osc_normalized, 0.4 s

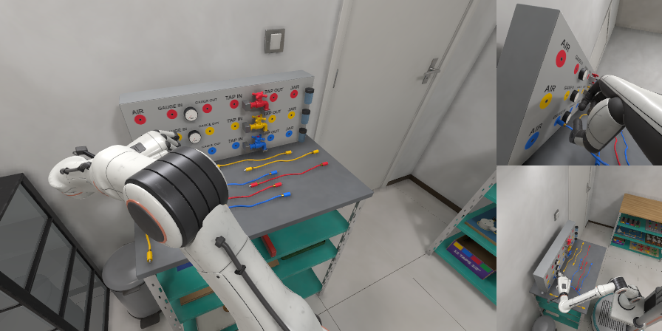R 715 106 116, 45 -51 -74, 14 -77 62, 10, tips 24 44 155, 25 89 157, 9 62 103, -14 57 91, -31 56 82. Base. Head -23 38. Camera 20 124 586, 72 -31 -62, -40 -92 0

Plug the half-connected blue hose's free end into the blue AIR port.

[-0.137, 0.081, 0.115, 0.183, 0.505, 0.547, 0.84, 0.000, 0.000, 0.000, 0.000, 0.000, 0.000, 0.000, -0.002, 0.015, 0.004, 0.002, 0.008, 0.003, -0.001, 0.009, 0.000, 0.000, 0.000, 0.000, 0.000]
